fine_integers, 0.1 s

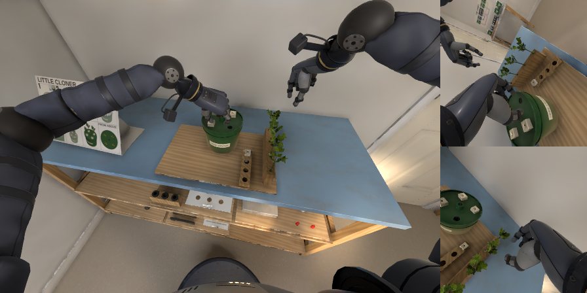R 547 -269 307, 0 0 -100, 100 -1 0, 18, tips 15 23 124, 15 70 125, 6 44 74, -10 40 66, -22 39 60. L 556 -34 223, 39 -13 -91, 26 96 -2, 22, tips 15 -21 124, 16 -72 126, 6 -44 73, -10 -41 62, -21 -39 58. Camera 129 -6 563, 67 -5 -74, -8 -100 0
54676,-26861,30658,22312,22065,-12,1827,1485,2347,12426,1549,6977,12532,644,4371,7402,-999,4012,6599,-2155,3894,5968,55584,-3444,22288,3540,27060,-1056,2195,1519,-2102,12425,1560,-7221,12564,598,-4372,7269,-1035,-4079,6238,-2140,-3885,5772

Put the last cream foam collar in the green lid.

54693,-26904,30575,22320,22067,-28,1827,1499,2353,12427,1536,6947,12530,637,4386,7354,-1006,4011,6570,-2167,3965,5877,52692,-6123,19577,3595,26976,-1035,2181,1529,-2113,12427,1555,-7206,12565,573,-4392,7341,-1035,-4079,6438,-2095,-3940,5985
